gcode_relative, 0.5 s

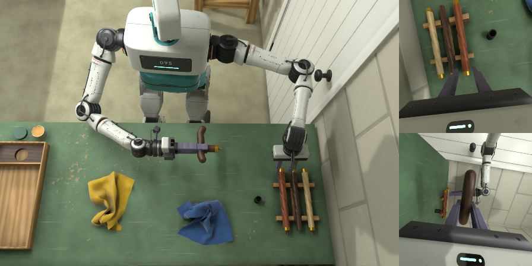R 453 178 188, -6 100 0, 0 0 100, 29. L 486 519 88, 21 9 -97, 7 -99 -8, 44. Base. Camera 878 144 1413, -37 1 -93, -7 100 3

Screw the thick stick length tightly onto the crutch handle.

T1 G91 G1 X0.0 Y0.0 Z0.0 A0.0 B0.0 C0.0 S0.0
T2 G91 G1 X7.1 Y3.4 Z-33.6
